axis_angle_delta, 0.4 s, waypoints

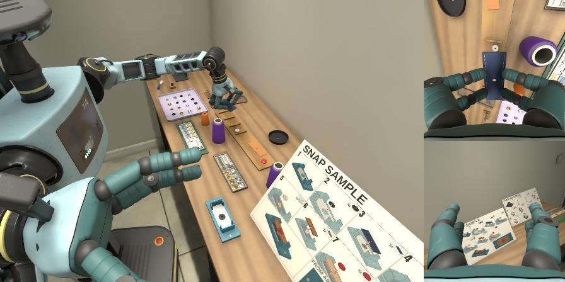R 408 -392 492, 100 -3 -7, -4 -97 -22, 112, tips 19 -66 131, 19 66 131, -19 66 131, -19 -66 131. L 529 345 131, 24 5 -97, -88 -41 -24, 20, tips 19 18 109, 19 -18 109, -19 -18 109, -19 18 109. Base. Camera 433 -515 703, 2 75 -66, 100 -6 -4

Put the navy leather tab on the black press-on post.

right position: 0.0 0.0 0.0; rotation: 0.30 -0.81 0.51 0.1
left position: -2.9 -16.2 2.3; rotation: -0.55 -0.61 -0.57 7.8; gripper: 0.5; thumb: 0.0 -0.4 -0.2; index: 0.0 0.7 -0.4; middle: 0.0 0.6 -0.4; ring: 0.0 -0.7 -0.4
base: 0.0 0.0 0.0
